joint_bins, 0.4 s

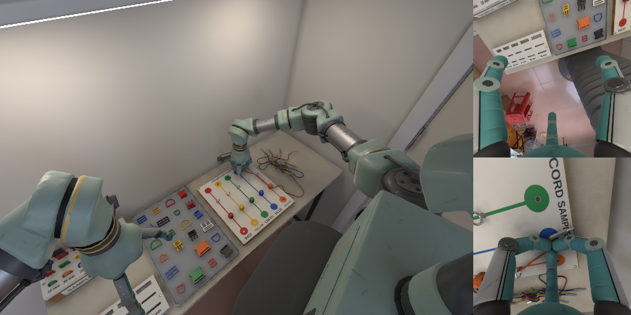R joints 76 46 -100 75 -117 81 -116, 546 -357 776, 0 0 -100, 55 -84 0, 4, tips 0 -10 133, 8 5 133, -9 5 131. L joints 111 42 -93 120 -108 112 -49, 405 171 1070, 0 0 -100, 0 -100 0, 142, tips 0 82 147, 71 -41 147, -71 -41 147. Torso joints 365. Base. Camera 159 149 1537, 43 -54 -73, -78 -62 -1

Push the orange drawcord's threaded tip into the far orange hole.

128 128 128 128 128 128 128 0 128 133 128 125 127 128 126 129 128 128 128 128 128 128 128 128 255 128 128 128 128 128 128 128 128 128 128 128 128 128
